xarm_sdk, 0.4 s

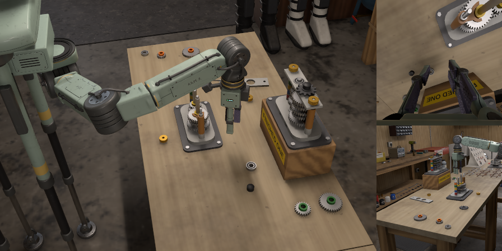R 716 -268 143, 0 0 -100, 41 91 0, 42. Base. Camera 438 -1233 1054, 11 73 -68, 98 -19 -4
arm.set_servo_cartesian([716.3, -268.3, 143.0, 179.8, 0.0, 156.0])
arm.set_gripper_position(295)
base.move(0.0, 0.0, 0.0)

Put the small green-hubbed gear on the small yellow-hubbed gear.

arm.set_servo_cartesian([727.9, -279.7, 121.7, 179.8, -0.1, 173.3])
base.move(-0.1, 0.0, 0.0)
